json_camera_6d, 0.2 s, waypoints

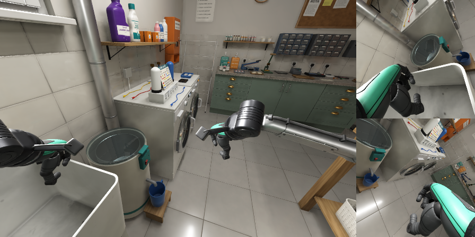R 144 113 482, 14 83 53, -21 -50 84, 19, tips 17 22 106, 17 68 107, 6 44 74, -10 40 66, -21 39 60. L -333 152 388, -20 86 46, 21 50 -84, 14, tips 17 -25 105, 18 -65 105, 6 -44 73, -10 -40 65, -21 -39 58. Base. Camera 451, 3 -86 -50
{"right": {"position": [0.144, 0.113, 0.482], "rotation": [-0.969, 0.226, -0.102, -0.206, -0.504, 0.839], "gripper": 0.019, "thumb": [0.017, 0.022, 0.106], "index": [0.017, 0.068, 0.107], "middle": [0.006, 0.044, 0.074], "ring": [-0.010, 0.040, 0.066], "little": [-0.021, 0.039, 0.060]}, "left": {"position": [-0.333, 0.152, 0.388], "rotation": [0.958, 0.072, 0.278, 0.207, 0.498, -0.842], "gripper": 0.014, "thumb": [0.017, -0.025, 0.105], "index": [0.018, -0.065, 0.105], "middle": [0.006, -0.044, 0.073], "ring": [-0.010, -0.040, 0.065], "little": [-0.021, -0.039, 0.058]}, "base": [0.000, 0.000, 0.000]}

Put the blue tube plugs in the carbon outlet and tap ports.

{"right": {"position": [0.144, 0.113, 0.482], "rotation": [-0.969, 0.226, -0.102, -0.206, -0.503, 0.839], "gripper": 0.009, "thumb": [0.018, 0.032, 0.104], "index": [0.019, 0.059, 0.104], "middle": [0.006, 0.044, 0.072], "ring": [-0.010, 0.040, 0.063], "little": [-0.021, 0.039, 0.058]}, "left": {"position": [-0.333, 0.152, 0.388], "rotation": [0.958, 0.071, 0.277, 0.207, 0.497, -0.843], "gripper": 0.018, "thumb": [0.017, -0.024, 0.106], "index": [0.017, -0.070, 0.107], "middle": [0.006, -0.044, 0.075], "ring": [-0.010, -0.040, 0.066], "little": [-0.021, -0.039, 0.060]}, "base": [0.000, 0.000, 0.000]}
